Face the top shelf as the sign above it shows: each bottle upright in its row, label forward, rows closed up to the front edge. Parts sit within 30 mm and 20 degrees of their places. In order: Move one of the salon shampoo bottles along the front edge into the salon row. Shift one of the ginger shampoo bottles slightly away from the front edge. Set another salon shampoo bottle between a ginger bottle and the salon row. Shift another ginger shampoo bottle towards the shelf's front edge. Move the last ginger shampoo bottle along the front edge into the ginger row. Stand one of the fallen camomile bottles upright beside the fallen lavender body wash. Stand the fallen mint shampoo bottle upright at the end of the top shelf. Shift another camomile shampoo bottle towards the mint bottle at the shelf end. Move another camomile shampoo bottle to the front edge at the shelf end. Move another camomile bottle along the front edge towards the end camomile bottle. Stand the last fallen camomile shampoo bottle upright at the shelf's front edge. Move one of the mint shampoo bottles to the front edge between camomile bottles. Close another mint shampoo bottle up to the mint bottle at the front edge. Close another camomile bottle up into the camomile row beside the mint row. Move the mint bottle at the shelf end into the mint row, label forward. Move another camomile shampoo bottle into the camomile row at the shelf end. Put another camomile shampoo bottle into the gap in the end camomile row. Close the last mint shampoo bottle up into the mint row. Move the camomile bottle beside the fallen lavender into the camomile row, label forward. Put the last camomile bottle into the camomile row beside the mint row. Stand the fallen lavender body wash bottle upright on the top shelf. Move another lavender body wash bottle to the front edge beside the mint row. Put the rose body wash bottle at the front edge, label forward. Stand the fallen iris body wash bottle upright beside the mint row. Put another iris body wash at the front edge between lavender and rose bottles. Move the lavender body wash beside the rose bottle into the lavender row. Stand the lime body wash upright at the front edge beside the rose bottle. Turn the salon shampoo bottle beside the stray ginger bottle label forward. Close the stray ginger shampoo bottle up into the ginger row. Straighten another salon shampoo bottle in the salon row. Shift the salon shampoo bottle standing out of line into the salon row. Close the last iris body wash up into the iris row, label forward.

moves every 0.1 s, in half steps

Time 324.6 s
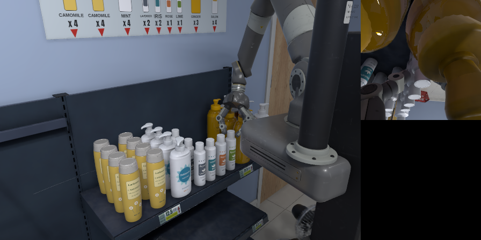C519 R554603506480591464581494442040t500468675i530625657m500531678r470624657e580462472

R509464514
R509458516
R509462514
R505476511
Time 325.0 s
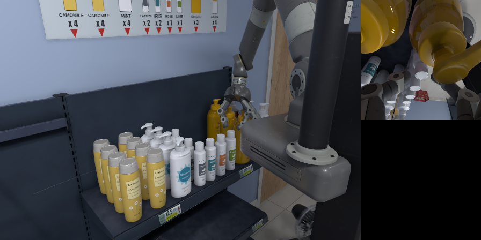C519 R556595509480591464581495442040t500468675i530625657m500531678r470624657e581459468

hold
hold
hold
hold
Rt500491504i500495504m500509503r500496504
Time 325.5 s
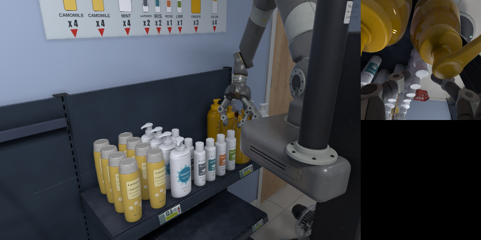C519 R556594509480591464581494442040t500467676i530625657m500531678r470624657e581458468

Rt500471507i500485512m500528506r500485512
Rt500453503i500474517m500541503r500474517
Rt500450497i500472517m500548497r500473516
Rt500466494i500480510r500480510
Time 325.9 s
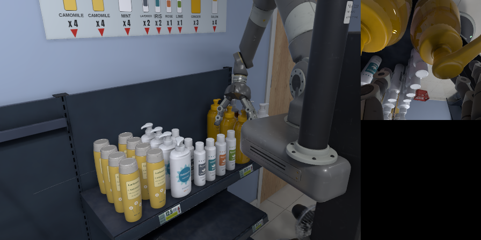C519 R556594509480591464581494442135t500420680i530597675m500579682r470598675e581458468

Rt500482496m500519496
Rt500490496
Rt500494498m500502499
R503498501500496500500t500497499
